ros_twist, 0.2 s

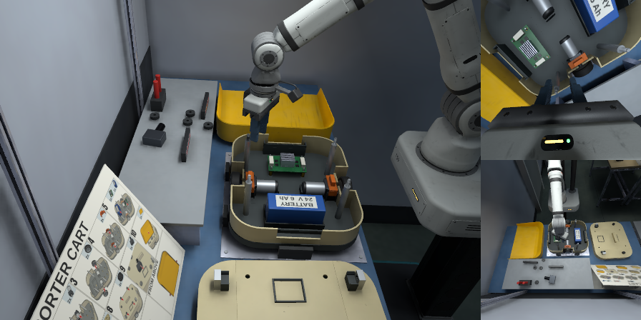R 593 22 187, 0 0 -100, 49 87 0, 35. Base. Camera 664 857 769, -3 -78 -63, -100 -1 6

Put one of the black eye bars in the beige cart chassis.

twist: {linear: {x: 0.128, y: -0.208, z: 0.028}, angular: {x: 0.03, y: 0.00, z: -1.03}}
gripper: {position: 0.035}
cmd_vel: {linear: {x: 0.000, y: 0.000}, angular: {z: 0.00}}
